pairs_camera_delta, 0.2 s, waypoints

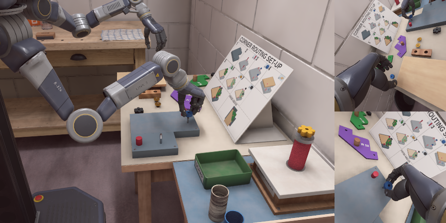R 78 1 1015, -2 87 48, 83 -25 50, 22, tips 14 27 124, 23 64 125, 6 64 125, -10 43 56, -22 41 51. L -67 -306 1344, -2 87 49, -81 -30 51, 40, tips 15 -19 124, 21 -75 125, 4 -75 125, -12 -75 122, -28 -77 109. Base. Camera 572, 2 -87 -49

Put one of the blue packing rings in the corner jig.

R: position x=-1 y=+5 z=+3 grip=-14 thumb thumb_x=+1 thumb_y=+11 thumb_z=-3 index index_x=-1 index_y=-6 index_z=-1 middle middle_x=+0 middle_y=-5 middle_z=-2 ring ring_x=+0 ring_y=-1 ring_z=+0 little little_x=+0 little_y=+0 little_z=+0 | L: position x=+0 y=+0 z=+0 grip=+1 thumb thumb_x=+0 thumb_y=+0 thumb_z=+0 index index_x=+0 index_y=+0 index_z=+0 middle middle_x=+0 middle_y=+0 middle_z=+0 ring ring_x=+0 ring_y=+0 ring_z=+0 little little_x=+0 little_y=+0 little_z=+0 | base forward=+0 left=+0 turn_left=+0.0
